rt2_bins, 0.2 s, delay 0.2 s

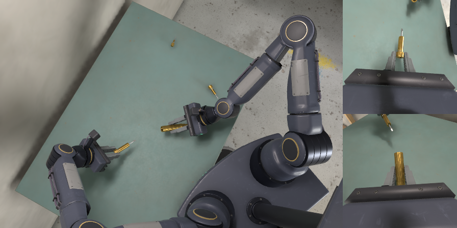R 380 53 68, 34 75 -56, 91 -41 0, 22. L 430 277 104, -19 -53 -82, -97 -3 24, 19. Base. Camera 216 189 1212, 18 -14 -97, -61 -79 0

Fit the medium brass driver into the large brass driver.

0 128 128 128 128 128 128 255 135 98 136 155 164 117 255 128 128 128
